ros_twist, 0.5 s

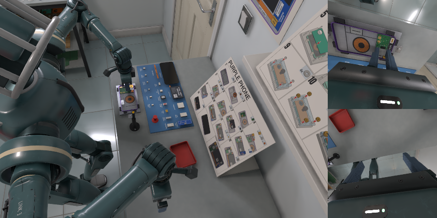R 358 -320 282, 0 0 -100, 0 -100 0, 110. L 335 280 40, 1 0 -100, 2 100 0, 19. Base. Camera 302 -531 1004, 16 55 -82, 97 -22 4

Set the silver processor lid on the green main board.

right_twist: {linear: {x: 0.000, y: 0.000, z: 0.000}, angular: {x: 0.00, y: 0.00, z: 0.00}}
right_gripper: {position: 0.110}
left_twist: {linear: {x: -0.003, y: 0.001, z: -0.009}, angular: {x: 0.00, y: 0.00, z: 0.00}}
left_gripper: {position: 0.017}
cmd_vel: {linear: {x: 0.000, y: 0.000}, angular: {z: 0.000}}
